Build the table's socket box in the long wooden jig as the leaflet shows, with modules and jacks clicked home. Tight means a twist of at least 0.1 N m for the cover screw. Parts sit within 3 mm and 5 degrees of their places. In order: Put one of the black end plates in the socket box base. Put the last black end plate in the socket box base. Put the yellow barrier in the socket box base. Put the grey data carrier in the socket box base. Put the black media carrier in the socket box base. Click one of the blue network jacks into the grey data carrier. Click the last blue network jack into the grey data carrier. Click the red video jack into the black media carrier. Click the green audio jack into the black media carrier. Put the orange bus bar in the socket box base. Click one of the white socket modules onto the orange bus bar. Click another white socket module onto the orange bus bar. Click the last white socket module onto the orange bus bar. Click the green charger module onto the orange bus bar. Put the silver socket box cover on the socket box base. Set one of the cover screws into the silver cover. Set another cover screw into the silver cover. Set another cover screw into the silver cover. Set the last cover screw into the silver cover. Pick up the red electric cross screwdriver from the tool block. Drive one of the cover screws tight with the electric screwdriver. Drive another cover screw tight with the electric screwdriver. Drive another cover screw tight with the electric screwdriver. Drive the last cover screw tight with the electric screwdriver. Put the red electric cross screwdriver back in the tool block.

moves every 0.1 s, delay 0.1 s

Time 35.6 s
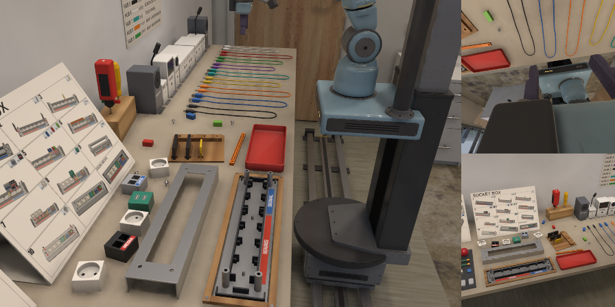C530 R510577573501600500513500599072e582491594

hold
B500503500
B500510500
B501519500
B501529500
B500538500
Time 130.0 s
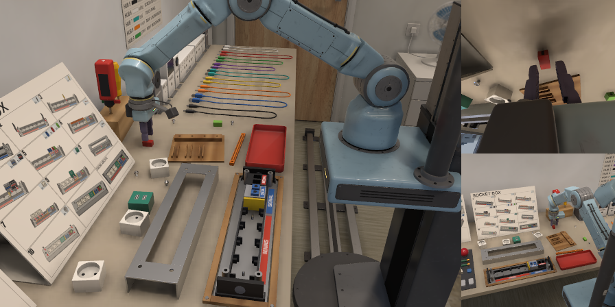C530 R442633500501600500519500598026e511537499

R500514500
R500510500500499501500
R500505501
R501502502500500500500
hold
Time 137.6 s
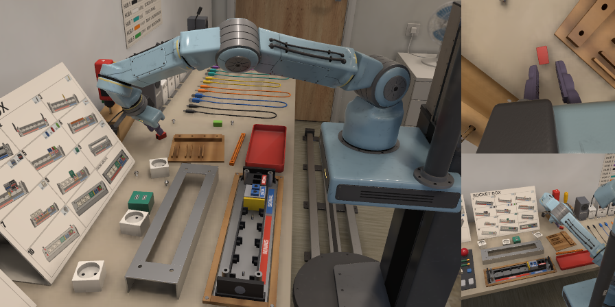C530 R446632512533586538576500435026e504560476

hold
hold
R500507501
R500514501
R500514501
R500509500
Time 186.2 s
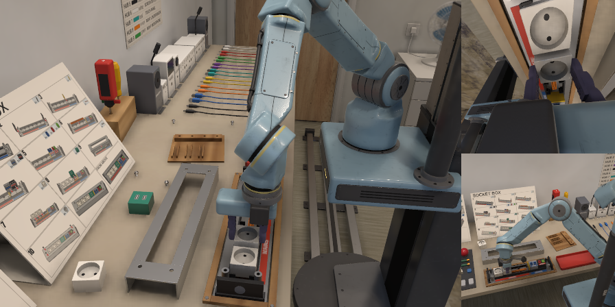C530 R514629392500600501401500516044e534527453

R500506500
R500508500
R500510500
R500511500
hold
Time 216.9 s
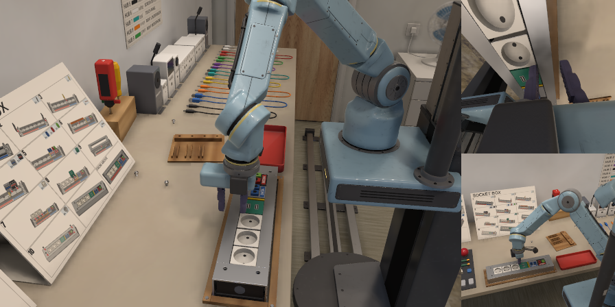C530 R506628413500600502401500516029e531521467

hold
R501500500
R501498500
R501495500
R497490503499501500500
R491485508499503500500
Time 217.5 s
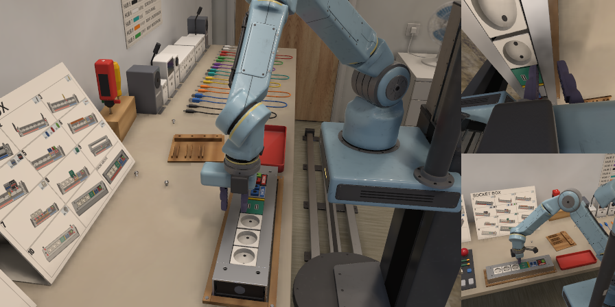C530 R506627413500600502401500516028e531520467

R480485519500507500490
R467490530500511500500
R457496538500515500500
R453501542500516500500
R454506541500515500500
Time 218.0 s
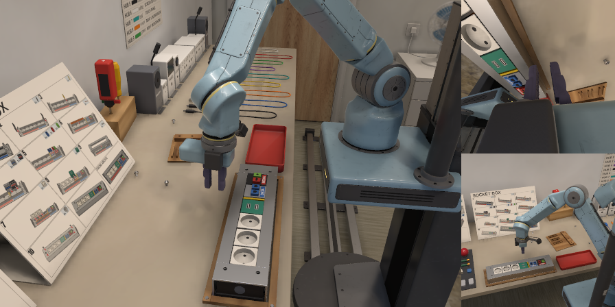C530 R492621425500600501405500532018e529518477

R454510541500515500500
R458515537500514500500
R463519534500513500500
R473520525500510501500
R485517514500505501500
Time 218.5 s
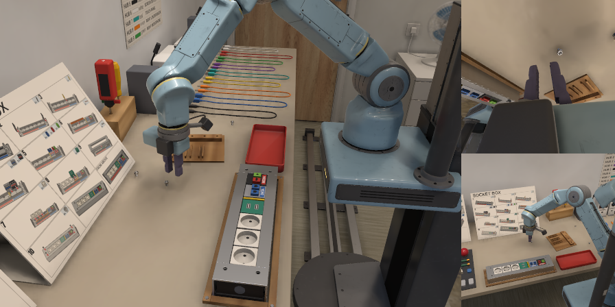C530 R468628447501600501418501557018e519526487

R494511504500502500500
R498506501
R500503500
hold
R500500500
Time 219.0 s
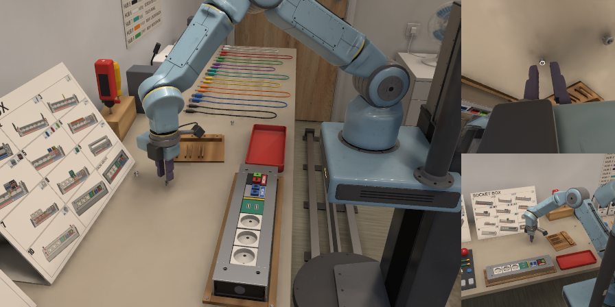C530 R464633450501600501421500561018e516531488

hold
hold
R500500500
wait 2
R500504500
R500508500
R500508500
R500505500
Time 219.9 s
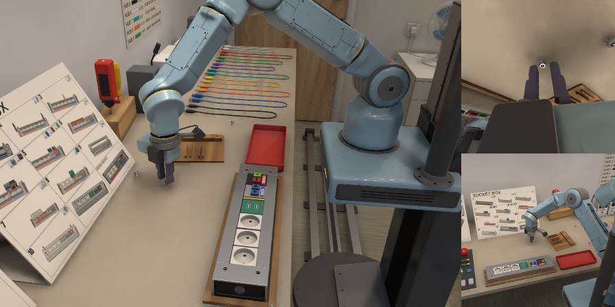C530 R464636451501600501421500561018e515532487

R499502500
R498501501
hold
hold
R500500500500500501482
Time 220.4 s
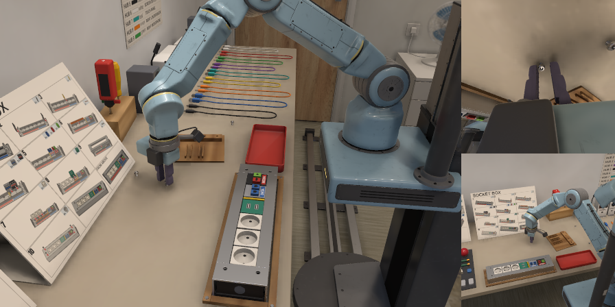C530 R464636451501600501421500561018e515533487

hold
hold
hold
hold
hold
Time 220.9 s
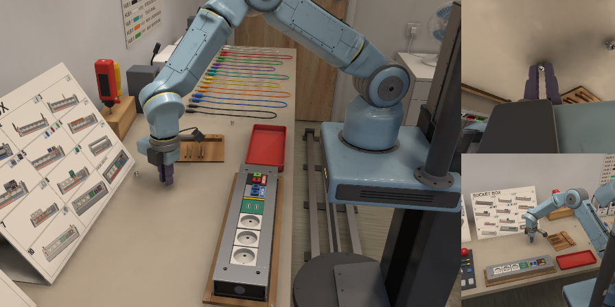C530 R464636451500600501421500561009e515532487

hold
hold
R500496500
R501492500
R503485500
R508479500
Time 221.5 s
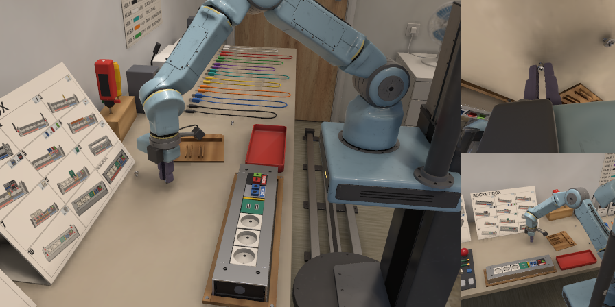C530 R464634451500600501421500561009e516531488

R523475501
R539476501
R549481501500501499500
R553487501500501499500
R555492501e529473503
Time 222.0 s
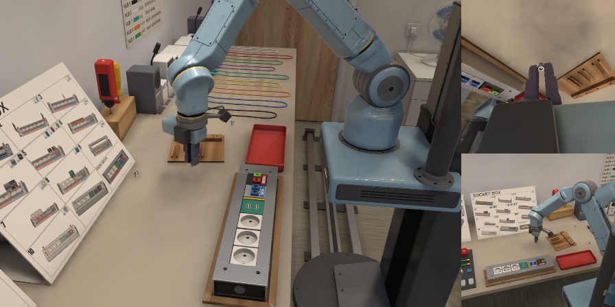C530 R482622451500600500421500562009e527517489

R555496501500501500500
R550501502
R543505501
R530508500500501499500
R516508500
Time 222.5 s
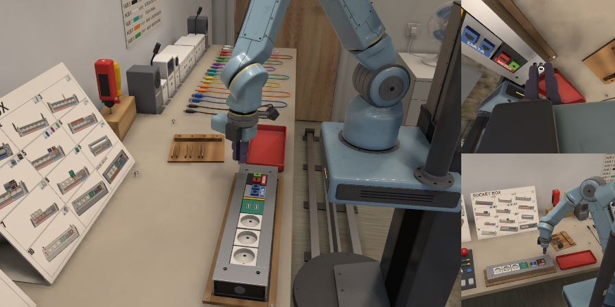C530 R509622452500600500422500562009e541505488

R506506500
R502504500
hold
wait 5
R499501500
R499502500
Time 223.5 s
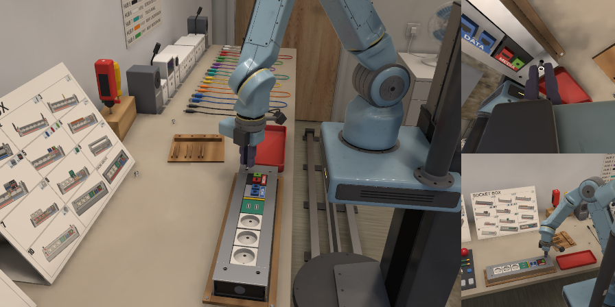C530 R512624452500600500422500563009e542505487

R500504500500500499500
R500505500
R500504500
R500502500
R500500500
